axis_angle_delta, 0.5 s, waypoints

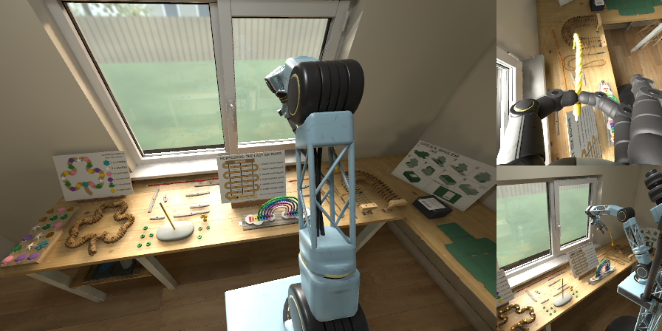R 756 -242 494, -13 -56 -82, -97 22 0, 0, tips 0 -15 158, 30 98 175, 0 8 160, -30 95 176. Base. Camera 24 187 906, 75 -14 -65, -19 -98 0

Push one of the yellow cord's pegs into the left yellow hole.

position: -12.3 8.2 -7.3; rotation: -0.35 0.04 0.93 18.2; thumb: 0.0 1.5 -1.0; middle: 0.0 -2.6 -1.8; ring: 0.0 0.0 0.0
